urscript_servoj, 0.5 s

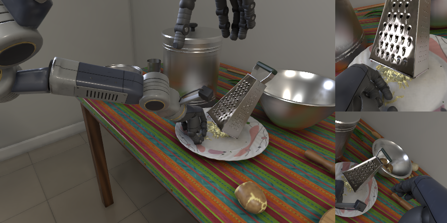R joints -39 74 52 94 -48 -98 -33, 565 -178 326, 0 0 -100, 100 0 0, 96, tips 15 -12 123, 21 106 124, 4 106 125, -13 107 122, -28 104 102. L joints -39 56 36 21 -63 -40 83, 678 -91 9, 20 -32 -93, -86 -51 -1, 4, tips 18 -33 106, 18 -60 108, 7 -43 71, -10 -41 63, -22 -40 56. Torso joints 580. Camera 272 -449 408, 53 68 -50, 79 -62 -1
servoj([-0.6850, 1.2950, 0.9065, 1.6394, -0.8442, -1.7114, -0.5822]) # right
rq_move(0) # right
set_thumb([0.015, -0.012, 0.123]) # right
set_index([0.021, 0.106, 0.124]) # right
set_middle([0.004, 0.106, 0.125]) # right
set_ring([-0.013, 0.107, 0.122]) # right
set_little([-0.028, 0.104, 0.102]) # right
servoj([-0.6766, 0.9827, 0.6229, 0.3709, -1.0952, -0.6945, 1.4427]) # left
rq_move(246) # left
set_thumb([0.018, -0.033, 0.106]) # left
set_index([0.018, -0.060, 0.108]) # left
set_middle([0.007, -0.043, 0.071]) # left
set_ring([-0.010, -0.041, 0.063]) # left
set_little([-0.022, -0.040, 0.056]) # left
set_torso([0.580])

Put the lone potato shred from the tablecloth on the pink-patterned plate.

servoj([-0.8123, 0.8925, 0.6989, 0.7256, -0.9312, -0.8344, 1.1993]) # left
rq_move(245) # left
set_index([0.018, -0.061, 0.108]) # left
set_middle([0.007, -0.042, 0.073]) # left
set_ring([-0.010, -0.040, 0.065]) # left
set_little([-0.022, -0.040, 0.058]) # left
